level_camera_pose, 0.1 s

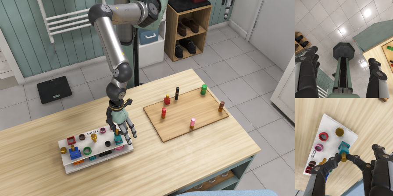R -128 980 678, -5 99 -11, 85 -2 -53, 9, tips 0 -14 144, 23 78 145, 0 12 146, -23 81 144. L 458 807 1401, 0 100 0, -24 0 -97, 126, tips 0 76 145, 23 -74 147, 0 -74 147, -23 -74 147. Base. Camera 1122, 0 75 66, 100 0 0
R468745420495599489585498447009t500500500i500500500m500500500r500500500 L614702600500600500476500403126t500500500i500500500m500500500r500500500 B500500500

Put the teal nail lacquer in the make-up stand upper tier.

R468745420496599489585497447000t500512495m500482492
